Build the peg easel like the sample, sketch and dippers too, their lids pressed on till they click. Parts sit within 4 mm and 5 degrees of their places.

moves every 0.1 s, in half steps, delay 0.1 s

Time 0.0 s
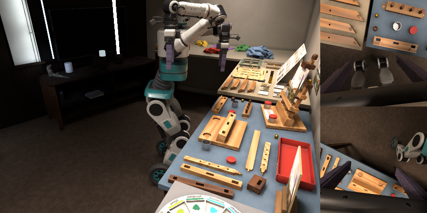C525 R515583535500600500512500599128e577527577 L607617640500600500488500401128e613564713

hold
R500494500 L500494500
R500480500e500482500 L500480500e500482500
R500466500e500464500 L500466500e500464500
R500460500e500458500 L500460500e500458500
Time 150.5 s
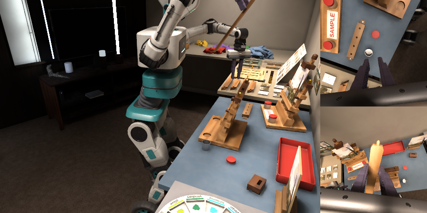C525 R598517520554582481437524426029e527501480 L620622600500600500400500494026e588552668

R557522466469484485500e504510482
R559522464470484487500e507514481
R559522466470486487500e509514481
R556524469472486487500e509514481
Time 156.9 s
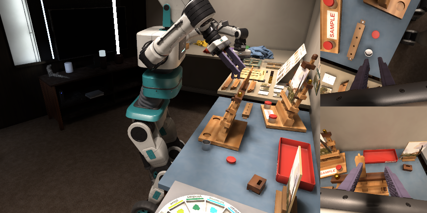C525 R592581506559570460435511425062e534517463 L620622600500600500400500494026e588552668

R457484449519532507500e455502462
R459490453519530507500e459508463
R459496455520530507500
R460508459520532507500
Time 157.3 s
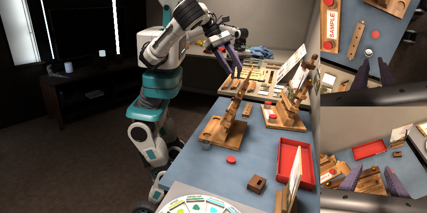C525 R583579496545579459419517444062e525519454 L620622600500600500400500494026e588552668

R462518465519532507500
R465530470519532507500
R466540474519532507500
R467554478520530507500
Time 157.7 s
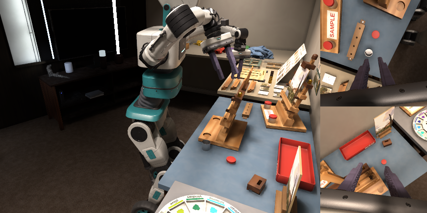C525 R575585489531587462407519469062e520524447 L620622600500600500400500494026e588552668

R469564484520530507500e485532473
R472576489520530507500e490534478
R474586495520530507500e494542477
R474596497520530507500e496548478
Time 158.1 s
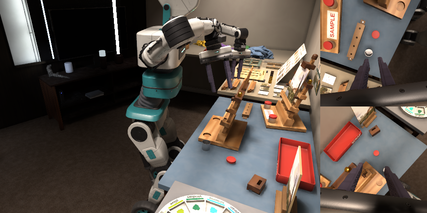C525 R568602486518594471402517494062e517533441 L620622600500600500400500494026e588552668

R477602498519530507500e501550479
R478606502519530507500e498550478
R478606504520530507500
R478606504520530505500
